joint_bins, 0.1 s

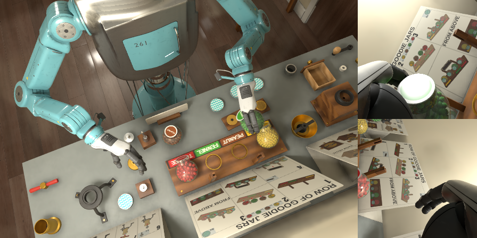R joints 20 50 -15 129 42 -46 -12, 510 -220 1043, 64 3 -77, 51 73 45, 87, tips 15 -4 124, 21 97 126, 4 98 125. L joints 23 37 -27 132 5 -72 20, 507 214 1006, 50 17 -85, -84 35 -42, 76, tips 16 -1 125, 21 -92 126, 4 -93 126. Torso joints 338. Base. Camera 714 -87 1853, -34 8 -94, 37 93 -6

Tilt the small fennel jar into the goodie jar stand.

128 128 128 128 128 128 128 230 128 128 128 128 128 128 128 128 128 146 130 114 117 151 136 101 164 128 128 128 128 128 128 128 128 128 128 128 128 128
